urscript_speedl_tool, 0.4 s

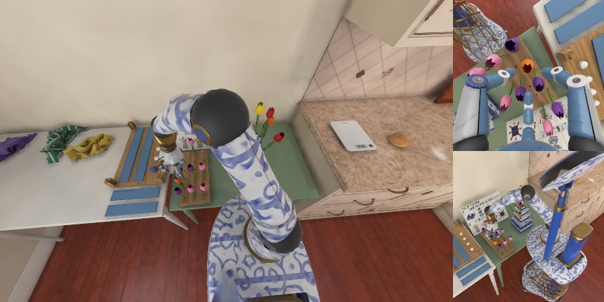R -233 617 317, -8 99 -15, -57 8 82, 50, tips 0 -33 146, 29 17 146, -29 16 147. Base. Camera 867, 0 82 57, 100 0 0

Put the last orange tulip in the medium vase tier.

speedl(in_tool([0.001, -0.001, 0.017, 0.01, -0.01, 0.00]), a=5)
rq_move(164)
set_thumb([0.000, 0.000, 0.000])
set_index([0.000, 0.000, 0.000])
set_middle([0.000, 0.000, 0.000])
set_base([0.000, 0.000, 0.000])
